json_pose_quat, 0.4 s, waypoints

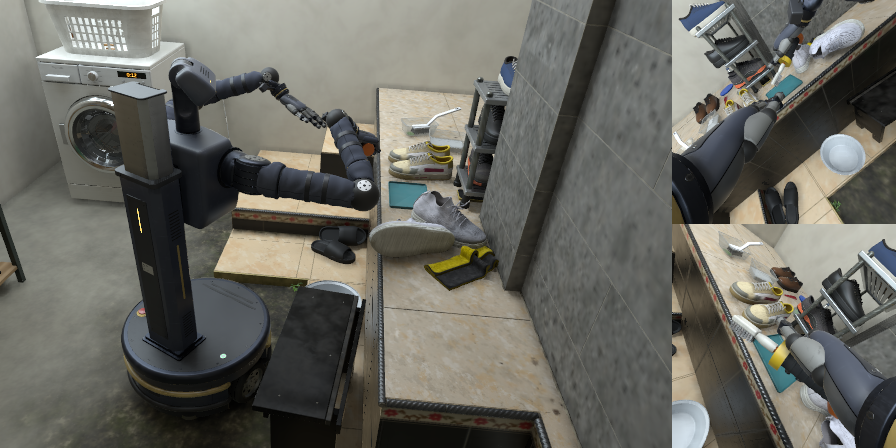R 516 -375 832, 17 -12 -98, 89 -41 21, 0, tips 65 96 78, 21 42 88, 5 38 83, -11 38 76, -29 41 67. L 537 -64 856, -10 -17 -98, -24 96 -14, 28, tips 55 -104 75, 26 -140 102, 4 -154 102, -18 -145 98, -40 -123 85. Base. Camera -962 -1077 1564, 75 41 -53, 51 -86 6
{"right": {"position": [0.516, -0.375, 0.832], "rotation": [0.096, 0.839, 0.534, 0.042], "gripper": 0.000, "thumb": [0.065, 0.096, 0.078], "index": [0.021, 0.042, 0.088], "middle": [0.005, 0.038, 0.083], "ring": [-0.011, 0.038, 0.076], "little": [-0.029, 0.041, 0.067]}, "left": {"position": [0.537, -0.064, 0.856], "rotation": [0.060, 0.117, -0.988, 0.076], "gripper": 0.028, "thumb": [0.055, -0.104, 0.075], "index": [0.026, -0.140, 0.102], "middle": [0.004, -0.154, 0.102], "ring": [-0.018, -0.145, 0.098], "little": [-0.040, -0.123, 0.085]}, "base": [0.000, 0.000, 0.000]}

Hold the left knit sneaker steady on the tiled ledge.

{"right": {"rotation": [0.101, 0.841, 0.530, 0.039], "thumb": [0.065, 0.094, 0.080], "index": [0.021, 0.041, 0.082], "middle": [0.005, 0.038, 0.076], "ring": [-0.011, 0.037, 0.072], "little": [-0.029, 0.041, 0.066]}, "left": {"rotation": [0.061, 0.118, -0.988, 0.076], "gripper": 0.027, "thumb": [0.056, -0.104, 0.075], "index": [0.026, -0.142, 0.098], "middle": [0.004, -0.153, 0.102]}, "base": [-0.005, 0.000, -0.012]}
